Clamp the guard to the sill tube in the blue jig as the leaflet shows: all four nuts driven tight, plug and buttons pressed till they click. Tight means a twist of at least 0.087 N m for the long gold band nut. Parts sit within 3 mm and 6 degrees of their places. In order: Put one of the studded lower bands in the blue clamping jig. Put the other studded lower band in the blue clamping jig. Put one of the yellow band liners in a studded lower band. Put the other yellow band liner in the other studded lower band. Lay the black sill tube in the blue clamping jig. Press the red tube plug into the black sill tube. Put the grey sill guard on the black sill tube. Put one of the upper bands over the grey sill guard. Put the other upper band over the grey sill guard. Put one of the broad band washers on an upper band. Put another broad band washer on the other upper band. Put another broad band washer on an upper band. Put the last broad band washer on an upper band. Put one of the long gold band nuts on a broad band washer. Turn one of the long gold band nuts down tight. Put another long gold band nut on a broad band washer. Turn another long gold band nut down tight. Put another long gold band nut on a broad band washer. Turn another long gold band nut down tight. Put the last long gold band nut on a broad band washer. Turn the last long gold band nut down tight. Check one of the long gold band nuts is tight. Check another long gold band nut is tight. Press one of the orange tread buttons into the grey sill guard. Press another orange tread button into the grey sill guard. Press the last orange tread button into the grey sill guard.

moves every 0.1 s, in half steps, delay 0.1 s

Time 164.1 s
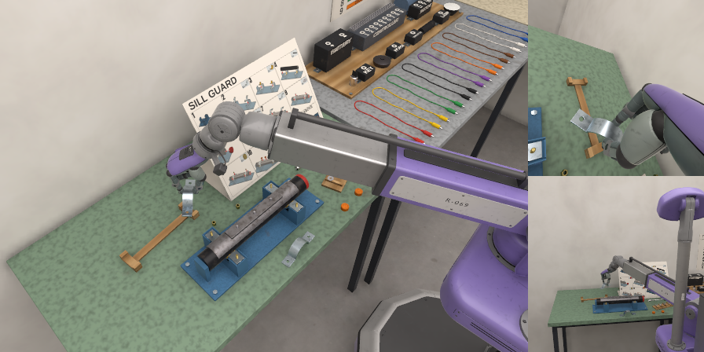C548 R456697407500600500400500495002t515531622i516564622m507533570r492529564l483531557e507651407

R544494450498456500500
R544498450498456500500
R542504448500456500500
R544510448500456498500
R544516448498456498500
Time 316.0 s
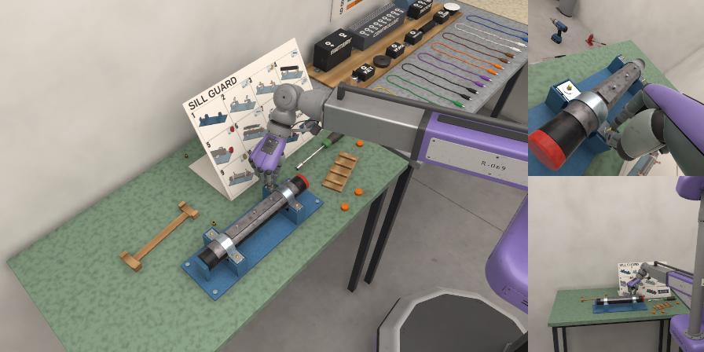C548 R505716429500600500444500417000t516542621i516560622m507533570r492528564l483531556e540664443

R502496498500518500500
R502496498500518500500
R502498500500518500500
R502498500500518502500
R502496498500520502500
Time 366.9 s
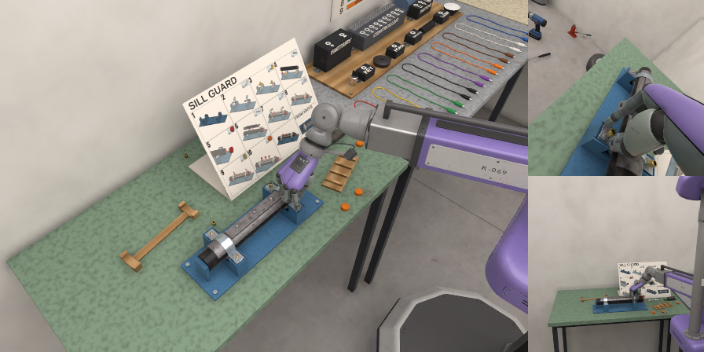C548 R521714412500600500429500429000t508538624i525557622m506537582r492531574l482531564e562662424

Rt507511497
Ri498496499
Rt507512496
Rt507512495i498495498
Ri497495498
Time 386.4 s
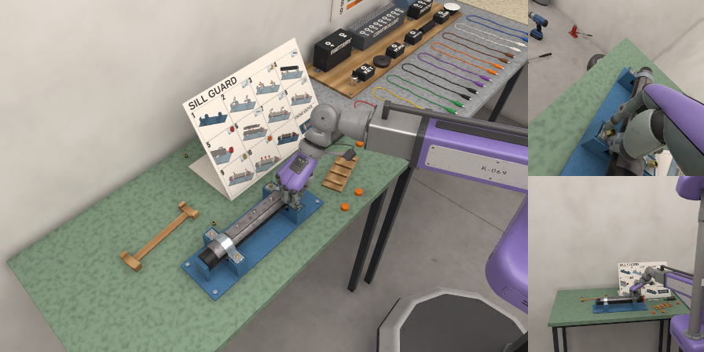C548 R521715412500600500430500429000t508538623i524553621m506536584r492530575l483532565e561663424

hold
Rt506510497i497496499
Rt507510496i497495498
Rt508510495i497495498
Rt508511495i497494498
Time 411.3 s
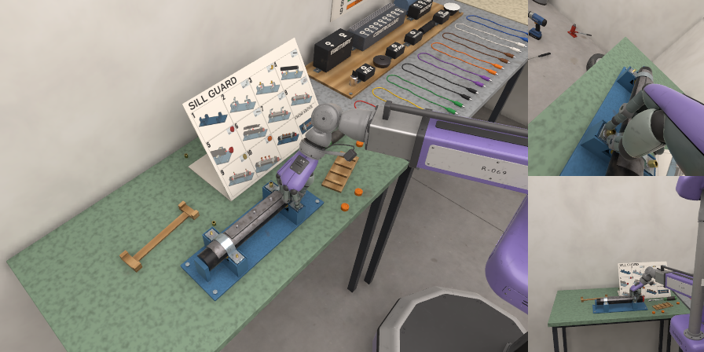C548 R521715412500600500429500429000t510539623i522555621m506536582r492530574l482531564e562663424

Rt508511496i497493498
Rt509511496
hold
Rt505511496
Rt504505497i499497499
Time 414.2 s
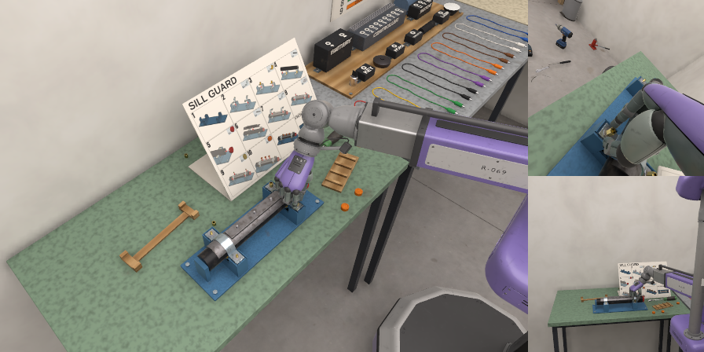C548 R521715413500600499445499416001t515533622i516561622m506536587r491531579l482532570e556664428

Rt500504500i499503500
hold
Rt500504500
Rt501507496i501492498m500499499r500500498l501500499
Rt503521489i504477493m500498496r501499496l501499497
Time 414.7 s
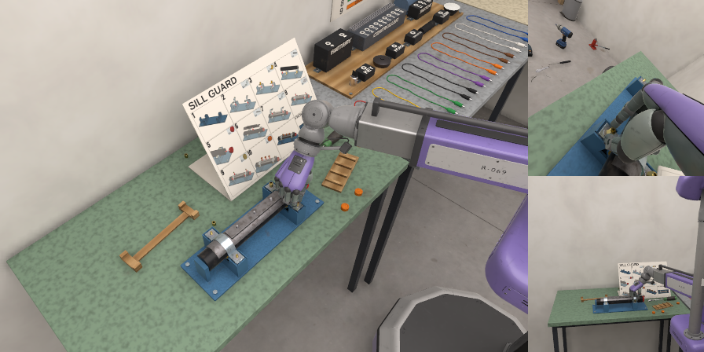C548 R521715413500600499445499416000t515538622i516563622m506536587r491531579l482532570e556664428

Rt506532479i507465484l501499496
Rt505532480m500498496r500499496l501499496
Rt505533480i506466483m500498496r500499496l502499496
Rm500498496r500499496l502500496
Rm500498496r500499496l501500496
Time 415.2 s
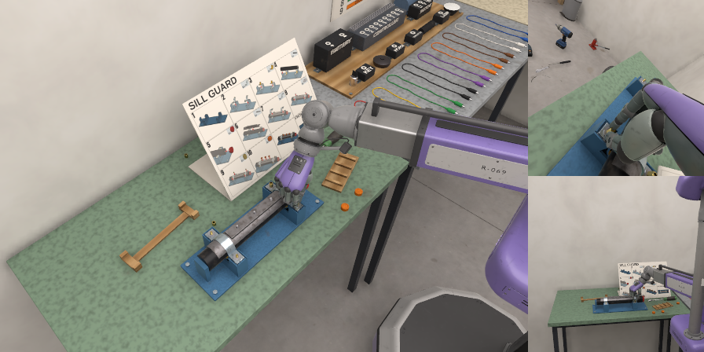C548 R521716413500600499445499416000t515540620i516558621m506535583r491530574l483531565e556664428

Rt506534479m501499496r500499496l501499496
Rm501499496r500499496l500499496
R502498502500504500500m501499496r500499496l500500497
R502498500500518500500i507466482m500499496r500499496
R502498500500532500500m500499496r500500496l500501499
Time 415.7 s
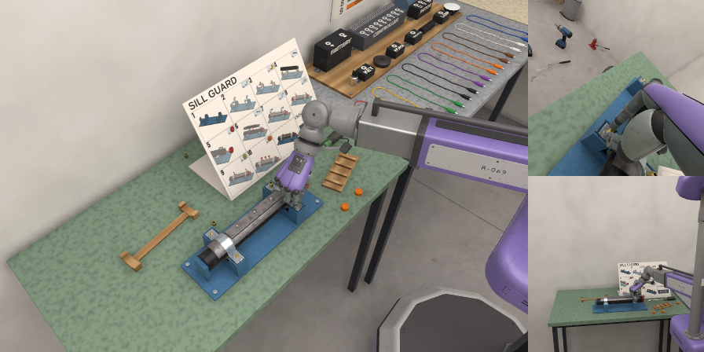C548 R521715413500600499445499417000t515540621i516558621m507534579r492528569l484530559e556664428

R504498499500538500500m500499496r500500496l500501499
R504498501500540500500m500499496
R502498502500538500500t508534479m500499496r500500497
R502498502502538502500
R502498502502538502500t511534479m500500497
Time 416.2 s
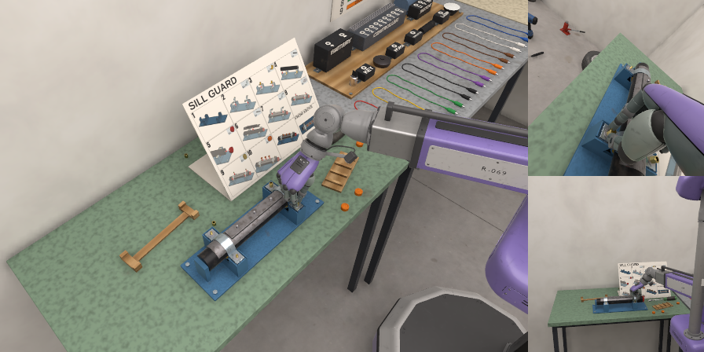C548 R521715412500600499421500439000t512540620i517557621m507532573r492528565l483531556e565664422

R502498502500540502500
R502498502500540500500
R502498502500540500500
R502498502502538500500
R502498502500538502500
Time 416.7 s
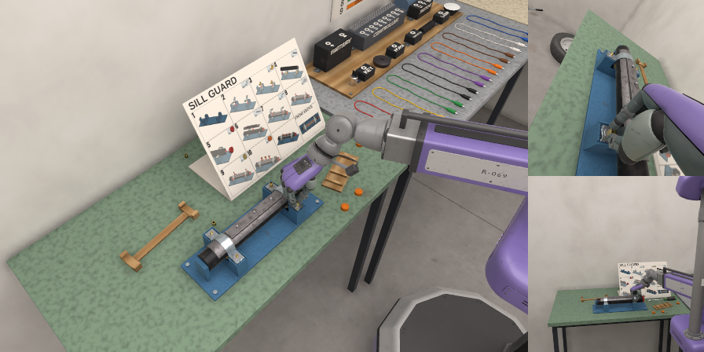C548 R521716412500600499406500465000t511540620i517557621m507532570r492528565l483531556e569663416

R502498502500538502500
R502498502500538500500t512534479i506467483r500501498
R502498502502540500500
R502498502502536500500
R502498502500524500500
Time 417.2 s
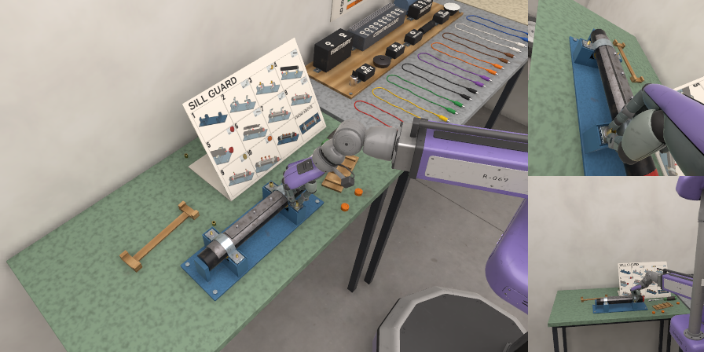C548 R521715412500600500400500496000t512540621i517557621m507532570r492529564l483531556e573663409

R502498502500516500500
R502498502500512500500t512534478
R502498502500498500500
hold
hold
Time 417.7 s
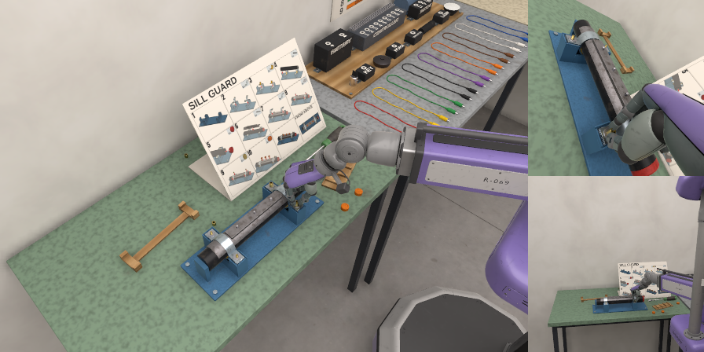C548 R522715412500600500400500510000t513540621i517557621m507532570r492529564l483531556e574663406

hold
hold
R502498500500504500500
R502498500500506500500
R502498500500508500500
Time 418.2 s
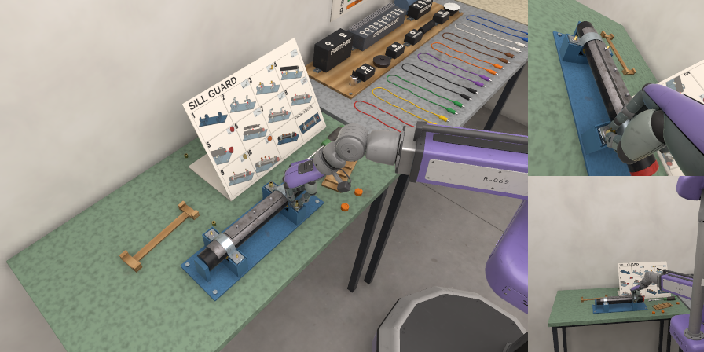C548 R522715413500600500400500508000t515540621i517558621m507532570r492529564l483531556e574663407

R502498500500508500500t511534478
hold
hold
hold
Rt505519491i503482493r500500499
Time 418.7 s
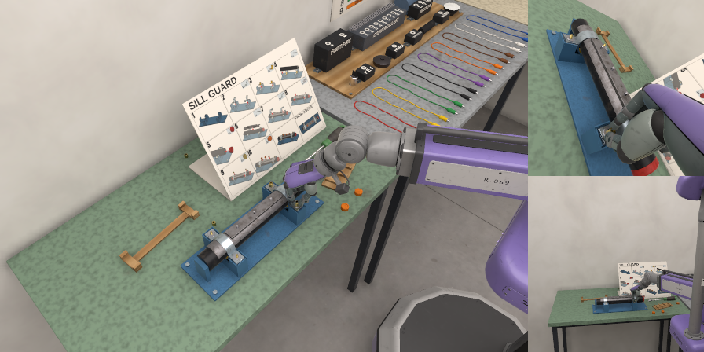C548 R522715412500600500401500513000t516539621i517558621m507532570r492529564l483531556e574663405

R502496500t498500500i501500500r500500499l501500500
Rt498500500i500501500r499500500l500500499
R500498500t498499500r499500500l499500500
Ri499500500r500500499l500500501
Rt500500499i499500500r501500500l500500501
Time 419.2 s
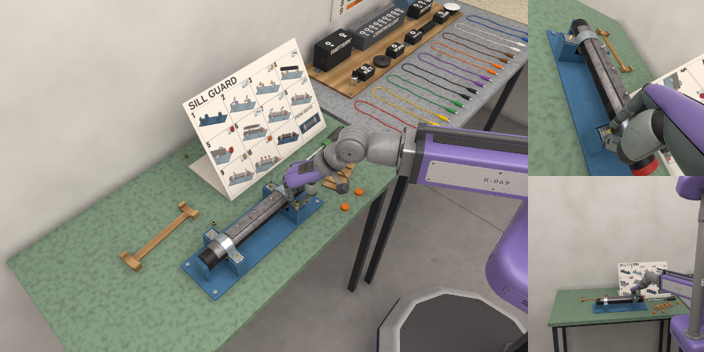C548 R521715412500600500401500513000t515537622i517560622m507532570r492529564l483531555e574663405

Rt500496499i499504501m500500501r500500501l501500501
Rt501493500i499505501m500501508r500501507l500499505
Rm500502510r499501506l500499508
Rt500497501m500502509l500500506
Ri499504501m499503508r499501503l499502509
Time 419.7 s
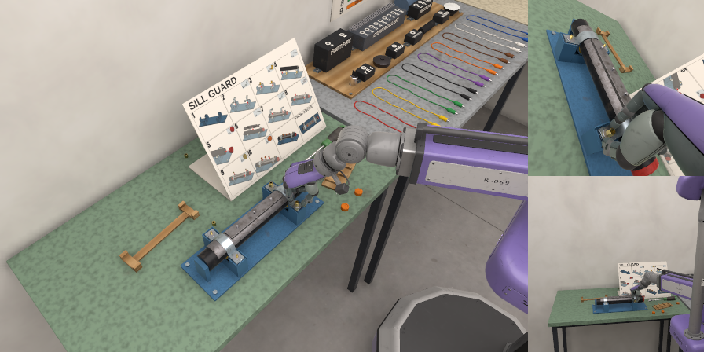C548 R521715412500600500401500513002t515530621i516562622m507534578r492530570l483530562e574663405

R502498502500492502500i499505500m499502507r500501503
R502498502500478502500i498505500r500501503l500501506
R502498502500466500500i498506500r500501503l500501504
R500498502500462500500r500501503l501501502
R500498502500460500500i499506500r500500502l501501502
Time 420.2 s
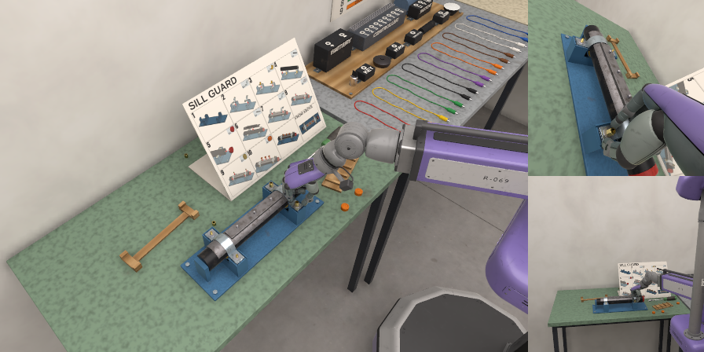C548 R522715412500600500400500497005t515530622i515564622m506536586r492531576l482532569e574663408

R500498502498460500500
R500498500498460500500l500500501
R502498502500460500500i500498500
R502498502500460500500i500496500
R502498502500462500500
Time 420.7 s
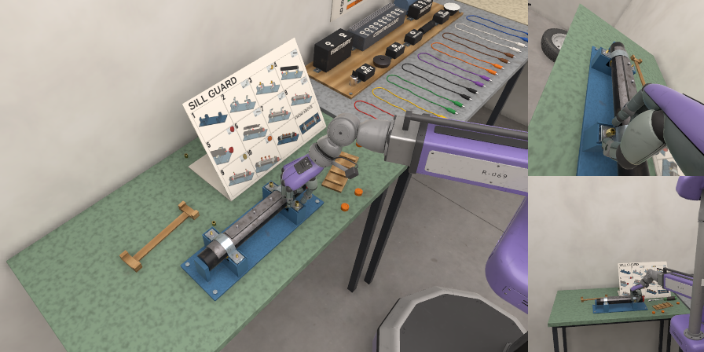C548 R521715412499600500406500465006t515530622i515568623m506536586r492531578l482532570e570663415

R502500502498462500500i500498500
R502500500498460500500
R502498500500460500500
R502498502500462500500
R502498502500462500500
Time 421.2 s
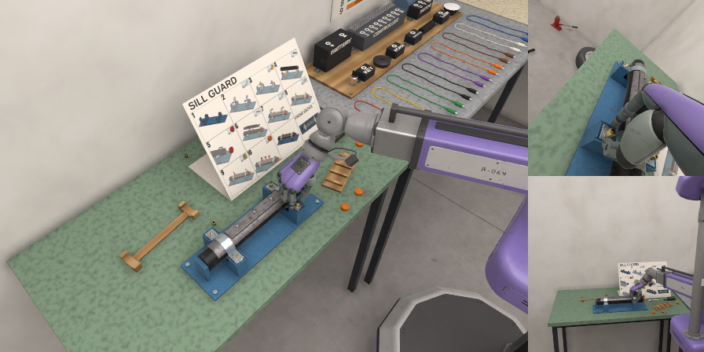C548 R521715412499600500423499436005t515530622i515565623m506536586r492531578l482532570e564664422

R502500502500462498500
R500498502500470498500
R502498502500484500500
R502498502498494500500
hold
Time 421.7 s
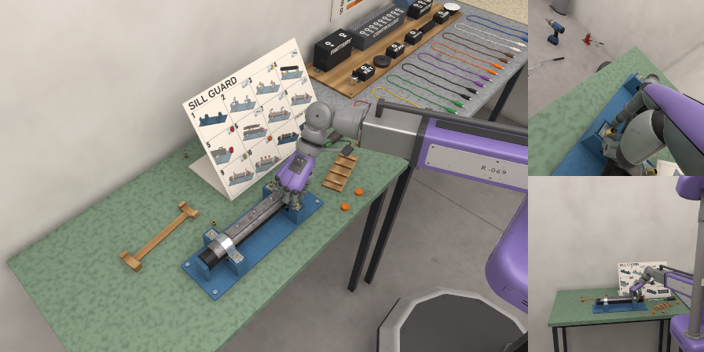C548 R521715412499600500440500420005t515530622i515565623m506536586r492531578l482532570e558663426

hold
Rt500501500i500498500
Rt500504500i501495499
Rt500505500
hold
Rt500504500i500503500
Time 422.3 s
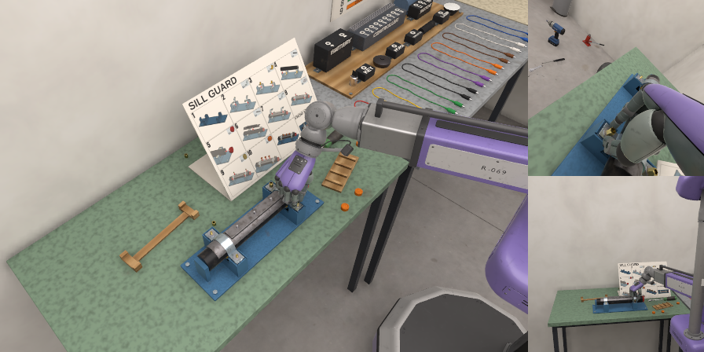C548 R521715413500600499440499420000t515534622i516561622m506536586r492531578l482532570e558664427

Rt500504500
Rt500504500i499504501
Rt500504500i499504501
Rt500499500i499502501
Ri500498500
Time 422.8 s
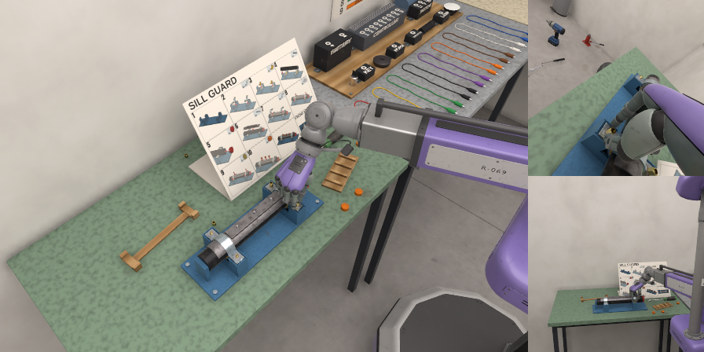C548 R521715413500600499440499420000t515537622i515566623m506536586r492531578l482532570e558664427

Ri501495499
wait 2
Ri499502501
Ri499504501
Ri499503501
Ri500498500
Ri501496499
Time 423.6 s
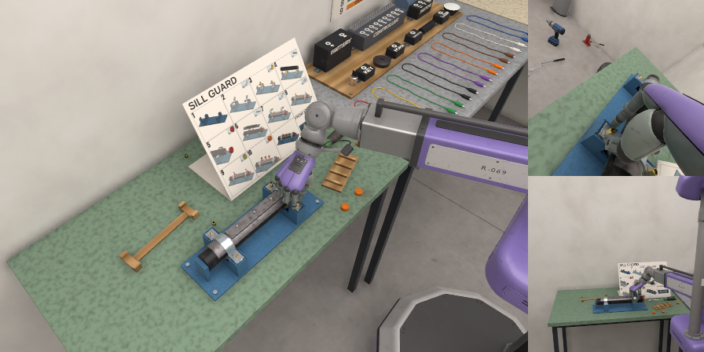C548 R521715413500600499440499420000t515536622i515565623m506536586r492531578l482532570e558664427

Ri501495499
hold
Ri499503501
Rt501507497i500501500l501500500
Rt503522490i503485495m501499497r500499496l501499497
Rt505534481i506469487m501498496l502499496
Rt506535479i506468485m500498496r500499496
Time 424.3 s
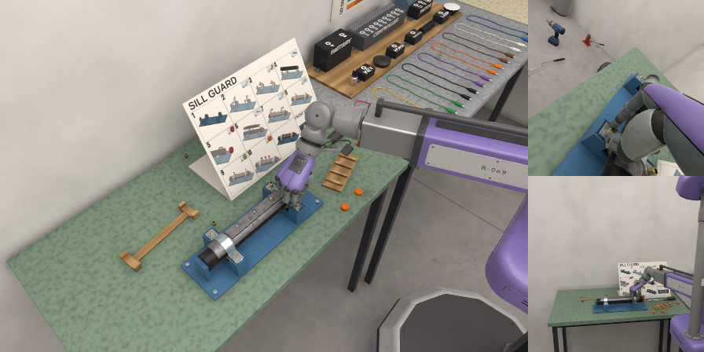C548 R521716413500600499440499420000t516540621i517560622m506536585r492531576l482532569e558664427

Rt505534479m500498496r500499496l502500496
Rm500498496r500499496l501499496
Rm500498496r500499496
Rm500498496r500499496l501499496
Rm500498496r500499496l501500496
hold
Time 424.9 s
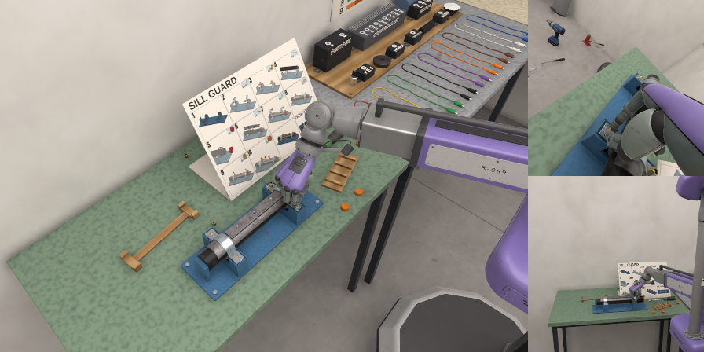C548 R521716413500600499440499420000t515541621i516559621m506534582r492529570l483530561e558664427

Rm501499496r500499496l500500498
R502498500500508500500
R502498500500522500500m501499496r500500496l500501498
R502496500500530500500m500499496
R502496500500526500500
R502498500500520502500m500499496r500501498
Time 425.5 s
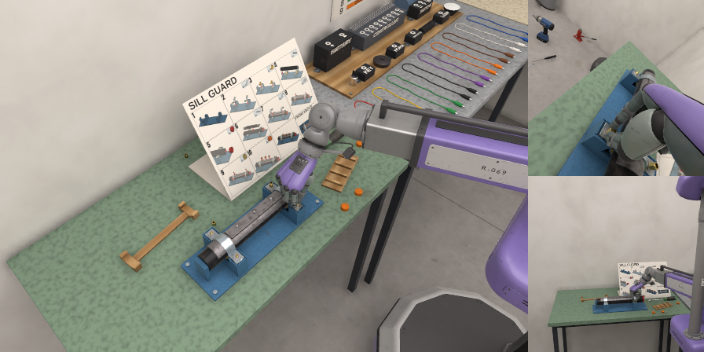C548 R521716413500600499431499427000t514541621i516559621m507534578r492528565l483531557e561664425

R502498500500518502500t508533479m500499496
R502496500500518500500
R500496500500518500500m500499496
R500498502502518500500m500499496
R502498502502518502500
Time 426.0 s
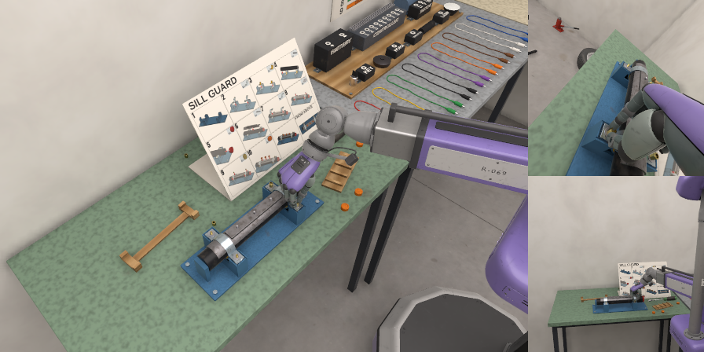C548 R521715412500600499421499439000t512541621i516559621m507533574r492529564l483531556e564664422

R502496502500518502500
R502498502500518500500t510534479m500500499
R500498502500516500500
R502498502500496500500
hold
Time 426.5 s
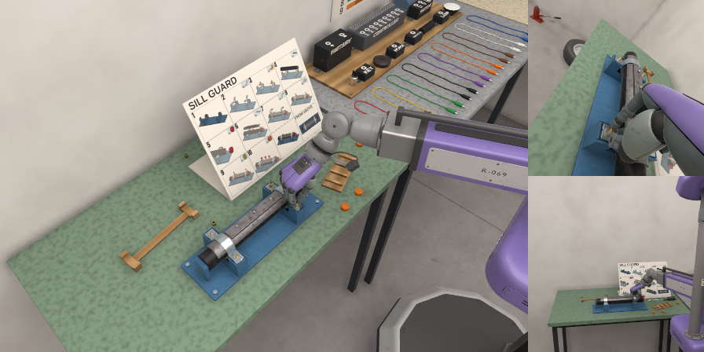C548 R522716412500600500413500452000t512541621i517559621m507533571r492529564l483531556e567664419

Rt511534478i506470486
hold
hold
R500498502500506500500
R500496502500514502500
R500496502500518502500
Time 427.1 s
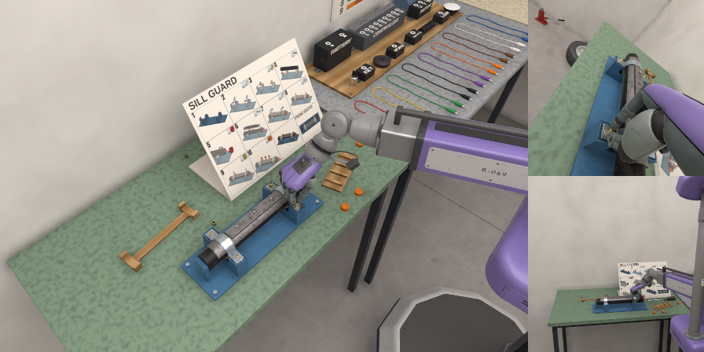C548 R522716412499600500414499449000t513541620i516559622m507533570r492529564l483531556e567664420

R500498500500518500500
R500498500500518500500
R500498502500518500500
R500496502500518502500
R500496502500518500500t511534478
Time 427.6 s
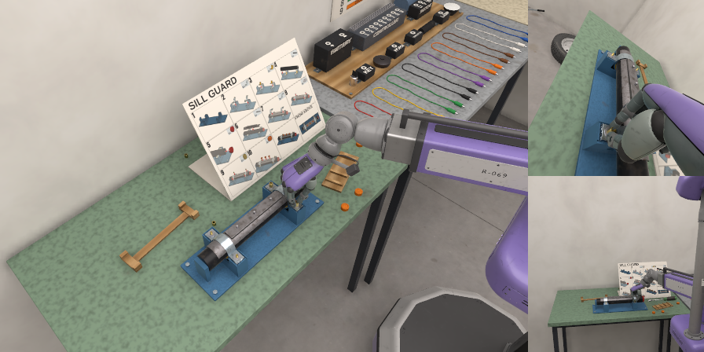C548 R522716412499600500408499462000t513541621i516559622m507533570r492529564l483531556e569664417

R500498502500518500500
R500498502500518500500
R500498500500518502500
R502498500500518502500
R502498500500518500500
